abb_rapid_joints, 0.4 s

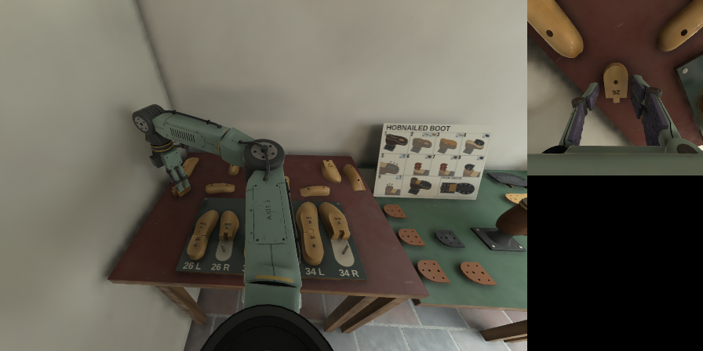R joints 3 99 -86 74 98 -97 -73, 725 347 890, 0 0 -100, -57 -82 0, 53. Torso joints 614. Base. Camera 240 3 1352, 76 3 -65, 4 -100 0
MoveAbsJ [2.7,99.0,-85.8,73.9,97.7,-96.6,-73.0], vmax, fine, tool0;
g_MoveTo 53.0;
Set_torso [613.8];
Set_base [0.0,0.0,0.0];

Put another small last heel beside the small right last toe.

MoveAbsJ [3.3,97.5,-87.9,75.4,96.9,-94.0,-72.5], vmax, fine, tool0;
Set_base [-0.1,-0.1,0.0];
